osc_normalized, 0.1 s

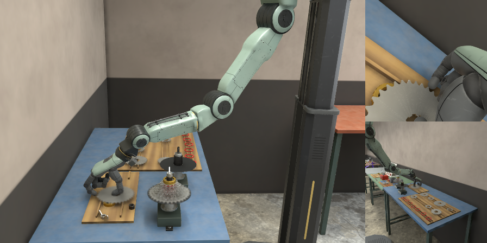R 694 325 16, 2 -1 -100, 99 16 2, 35, tips 20 19 133, 21 93 136, 8 52 86, -13 48 77. Base. Camera 298 1452 678, 9 -95 -30, -99 -10 2

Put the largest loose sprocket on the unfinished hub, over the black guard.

[-0.006, 0.000, 0.000, 0.000, 0.000, 0.000, 0.40, 0.000, 0.000, 0.000, 0.000, 0.000, 0.000, 0.000, 0.000, 0.000, 0.000, 0.000, 0.000, 0.000, 0.000, 0.000]
